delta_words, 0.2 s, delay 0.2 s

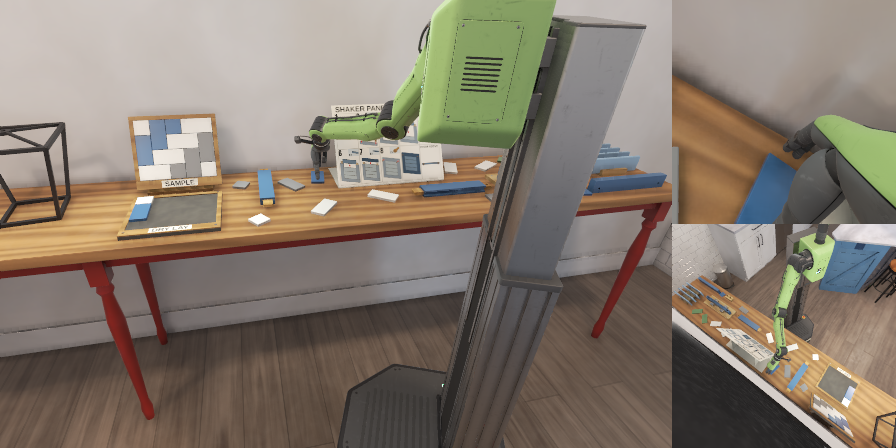R -59 594 1412, 2 100 2, -6 -2 100, 96, tips 15 -12 123, 24 106 124, 6 106 125, -10 40 66. Base. Camera 628, 1 51 86, 100 -2 0

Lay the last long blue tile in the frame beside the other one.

R right 1 down 18 ccw 1 tipleft 2t500500500i500499501m500500500r500500500 B500500500
